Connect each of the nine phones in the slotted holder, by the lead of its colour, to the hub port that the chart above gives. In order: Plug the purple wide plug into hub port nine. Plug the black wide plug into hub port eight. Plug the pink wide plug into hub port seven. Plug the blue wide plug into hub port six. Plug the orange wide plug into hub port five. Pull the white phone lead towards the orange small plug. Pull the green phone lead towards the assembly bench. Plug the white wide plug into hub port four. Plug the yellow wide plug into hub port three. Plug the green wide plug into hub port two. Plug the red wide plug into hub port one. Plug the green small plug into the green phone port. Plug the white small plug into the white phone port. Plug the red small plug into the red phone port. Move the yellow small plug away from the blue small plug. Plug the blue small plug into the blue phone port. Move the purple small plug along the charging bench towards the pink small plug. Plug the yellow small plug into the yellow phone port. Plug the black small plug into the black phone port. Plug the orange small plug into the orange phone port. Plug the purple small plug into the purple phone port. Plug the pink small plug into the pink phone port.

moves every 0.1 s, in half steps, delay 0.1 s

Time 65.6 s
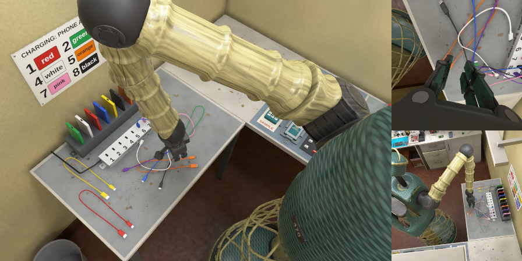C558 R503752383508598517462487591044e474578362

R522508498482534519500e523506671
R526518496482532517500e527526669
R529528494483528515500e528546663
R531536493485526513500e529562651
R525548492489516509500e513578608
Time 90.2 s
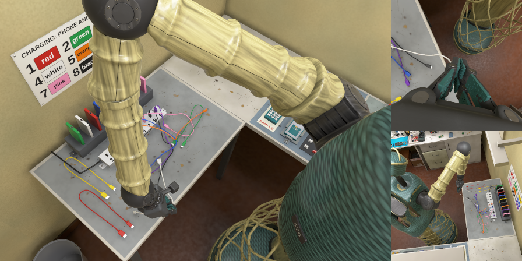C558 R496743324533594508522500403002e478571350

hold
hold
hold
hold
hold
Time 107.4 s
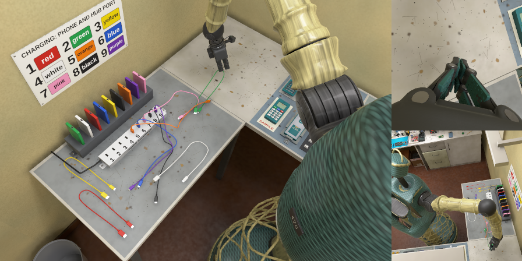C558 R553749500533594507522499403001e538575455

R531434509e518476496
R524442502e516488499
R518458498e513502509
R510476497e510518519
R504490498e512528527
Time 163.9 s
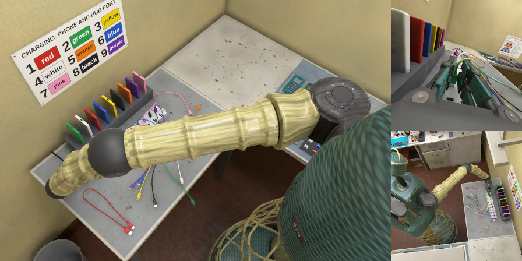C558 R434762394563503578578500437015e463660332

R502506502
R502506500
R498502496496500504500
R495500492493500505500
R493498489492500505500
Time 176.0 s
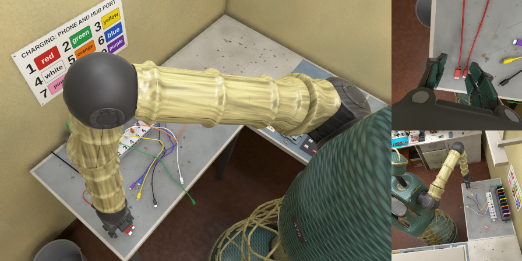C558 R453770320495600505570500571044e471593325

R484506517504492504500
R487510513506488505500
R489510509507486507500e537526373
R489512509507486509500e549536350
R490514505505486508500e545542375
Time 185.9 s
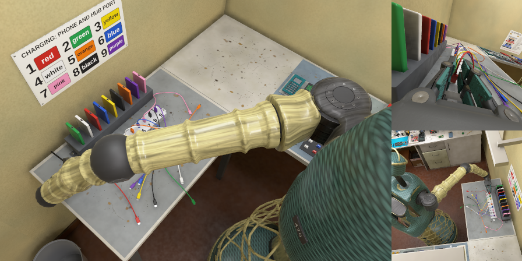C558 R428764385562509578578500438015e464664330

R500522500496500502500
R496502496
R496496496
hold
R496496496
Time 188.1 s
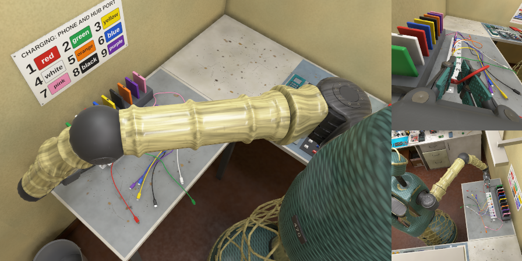C558 R426750374555549568571514431014e463620327

R497496468466516543500
R497498466464518545500
R497504466464518543500
R499510470464520541500e514428573
R499518470462520539500
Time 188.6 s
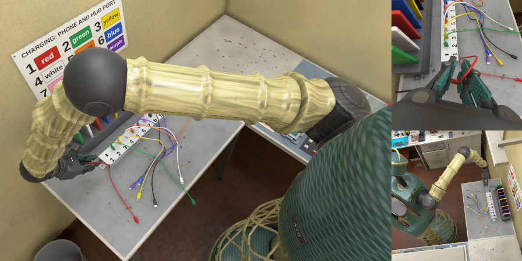C558 R425750365535585539552517416014e467596341

R497526470460522539500
R495538463463522535500
R494550459465522531500
R493562463476516520500
R492564473489508509500
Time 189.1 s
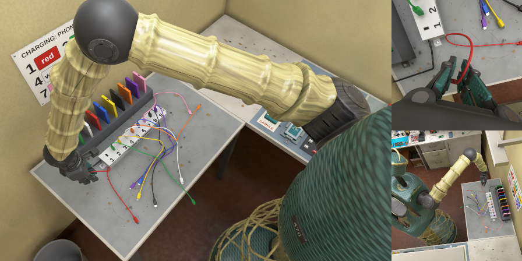C558 R423760355509600505530502405014e467594360

R495552486
R499534494500500500508
R502522498
R506518503
R506518503
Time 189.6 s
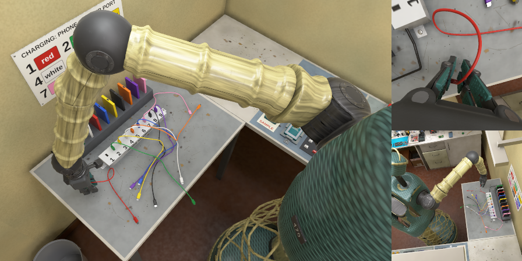C558 R423771353507600502528500404015e465602359

R510518503
R510518501
R510514501
R508512503
R506508503
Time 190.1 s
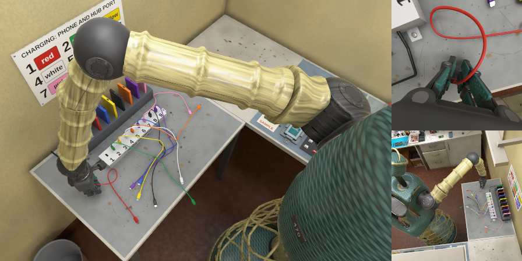C558 R425776353507600502529500404015e464606359

R504504502
hold
hold
R500500498
hold
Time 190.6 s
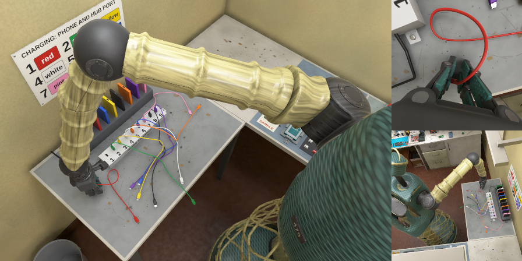C558 R425777354507600502529500404015e464606359

hold
hold
hold
hold
hold
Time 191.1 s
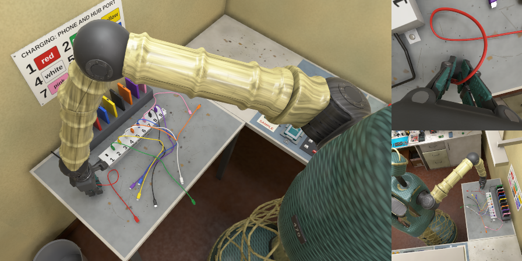C558 R425777354507600502529500404015e464606359

hold
hold
hold
hold
hold
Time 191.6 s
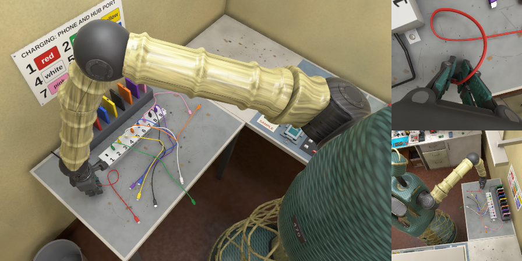C558 R425777354507600502529500404015e464606359

hold
hold
R500498500500500500513
hold
hold
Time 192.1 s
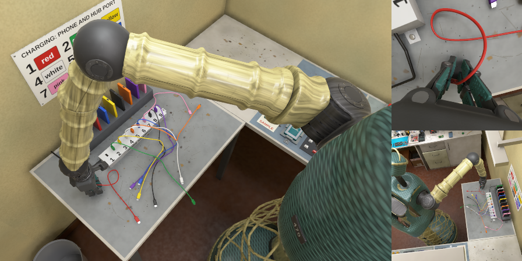C558 R425777354507600502529500404021e464606359

hold
hold
R496498498
R492494495
R488484495
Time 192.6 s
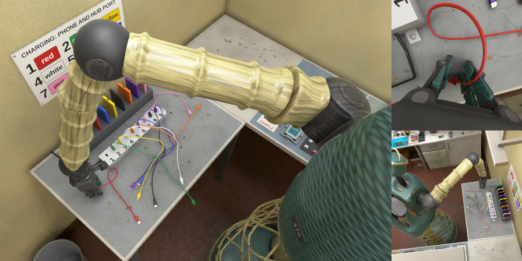C558 R425776353507600502529500404028e464606359

R486470495500500500524
R490462497
R498460500
R502466500
R502474498
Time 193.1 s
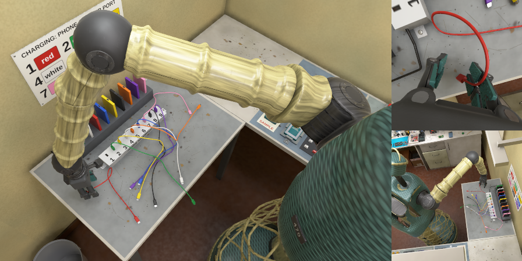C558 R422768353507600502529500404052e466599359

R500486498
R498494500
hold
hold
hold
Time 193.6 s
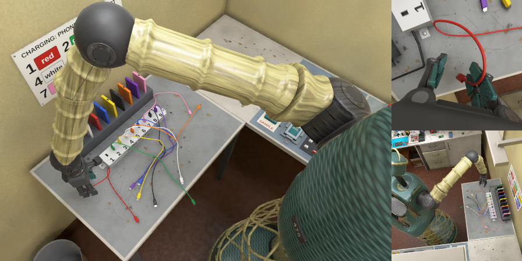C558 R422765353507600502529500404052e466597359

hold
hold
hold
hold
hold
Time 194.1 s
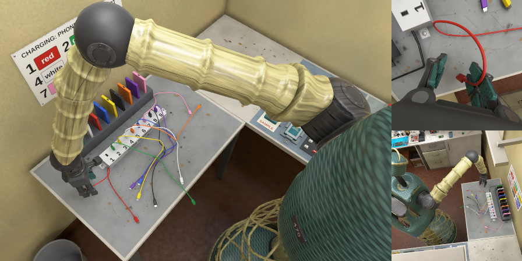C558 R422765353507600502529500404052e466597359

hold
hold
hold
hold
R500502496500500500533
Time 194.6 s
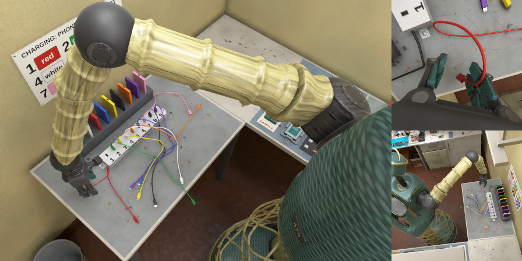C558 R422765353507600502529500404052e466597359

R499506494
R495512488
R492516481
R488518475
R487516469
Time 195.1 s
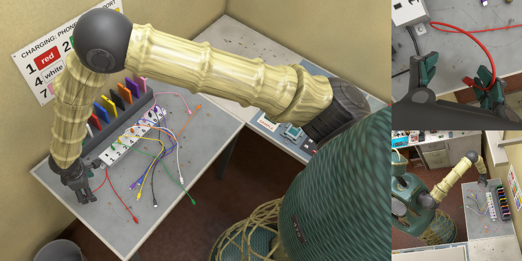C558 R421768350507600502529500404085e465601356

R483510464
R483502462
R485496469
R488494475
R491494483
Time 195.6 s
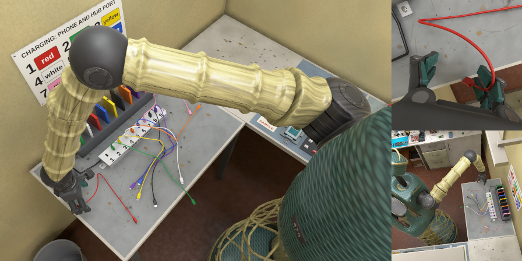C558 R416770341507600502529500404085e464604350

R495494490
hold
hold
hold
hold
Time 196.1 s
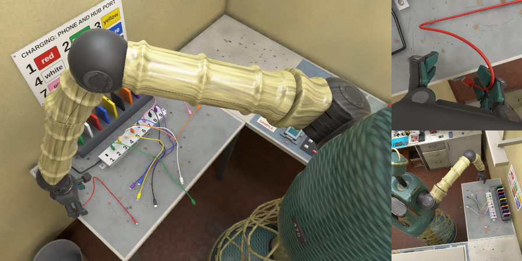C558 R415769339507600502529500404085e464604350

hold
hold
hold
hold
hold
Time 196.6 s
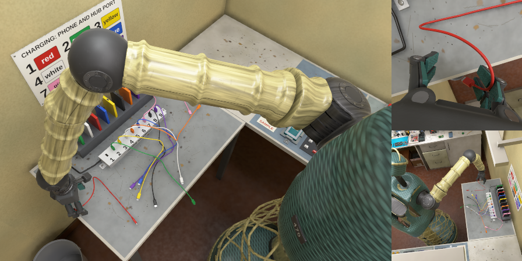C558 R415769339507600502529500404085e464604350

hold
hold
hold
hold
hold
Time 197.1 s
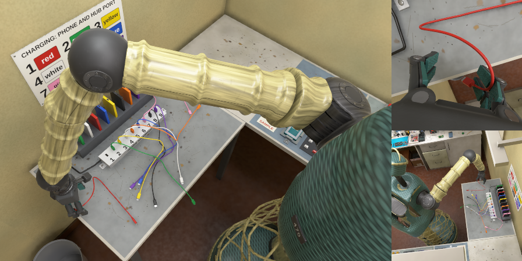C558 R415769339507600502529500404085e464604350

hold
hold
hold
hold
hold
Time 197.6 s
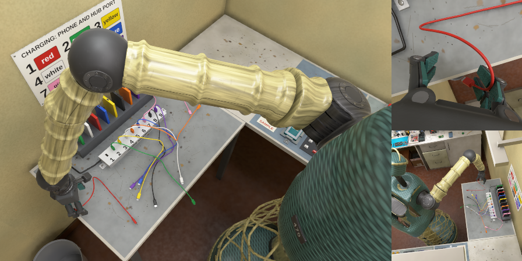C558 R415769339507600502529500404085e464604350

hold
hold
hold
hold
hold
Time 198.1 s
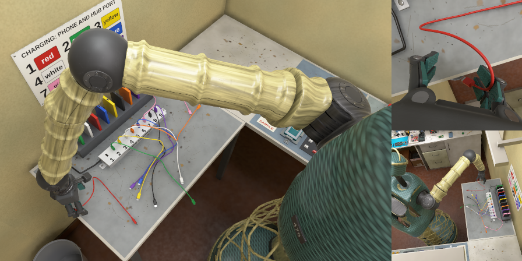C558 R415769339507600502529500404085e464604350

hold
hold
R502500504500500502475
R501500508500500504500
R499498512497502512500
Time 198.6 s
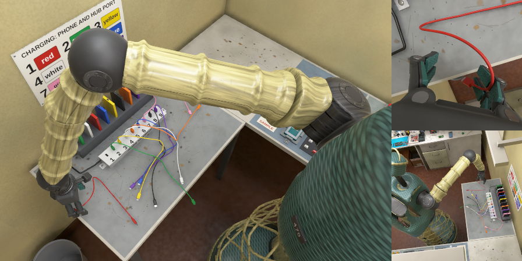C558 R415769340506600502529500404081e464603350

R497498516494502520500
R496498518494502528500
R495496516491502533500
R495496514491504537500
R497496516491504537500
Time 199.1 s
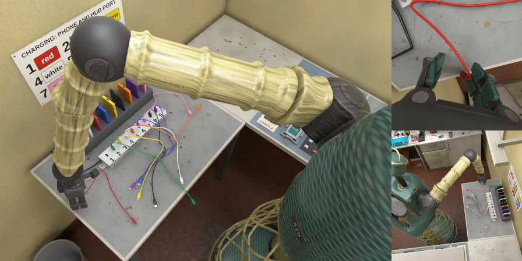C558 R414769344483598496526501404060e466598354

R497498516491502537500
R497498516491502535500
R497498516491504535500
R497498514491504537500
R499500514491502537500
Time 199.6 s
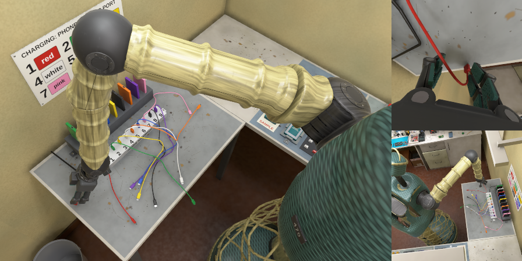C558 R413768348450586490523501403060e465601358

R499500514491502537500
R499502516489504535500
R498504518491502533500
R500508520494502526500
R500514520497502514500
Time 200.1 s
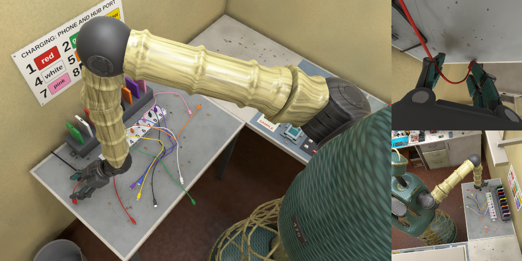C558 R413769353426565485520501402060e463611366

R499512516497500506500
R501508510
R502504504
hold
hold
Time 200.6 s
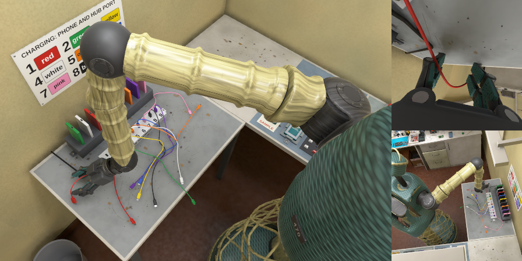C558 R413771356423562484520500402060e463615369

hold
hold
hold
hold
hold
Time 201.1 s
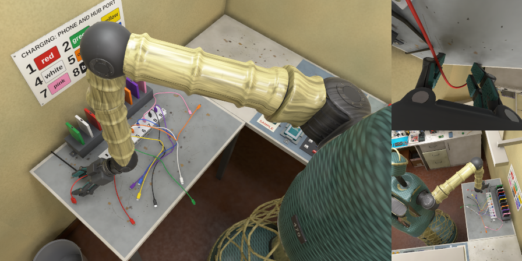C558 R413771356423562484520500402060e463615368

hold
hold
hold
hold
hold
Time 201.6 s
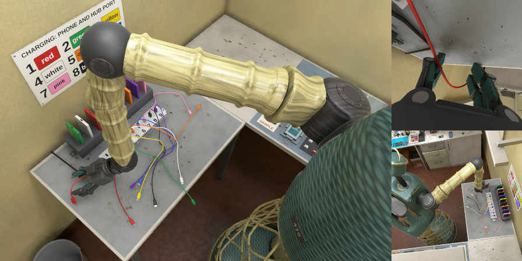C558 R413771356423562484520500402060e463615368

hold
hold
hold
hold
hold
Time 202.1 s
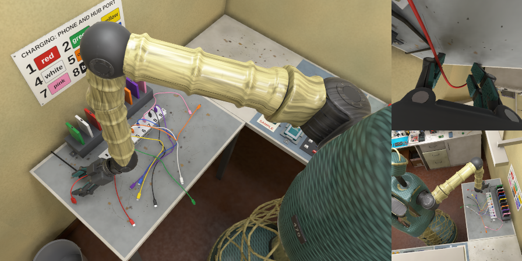C558 R413771356423562484520500402060e463615368

hold
hold
hold
hold
hold
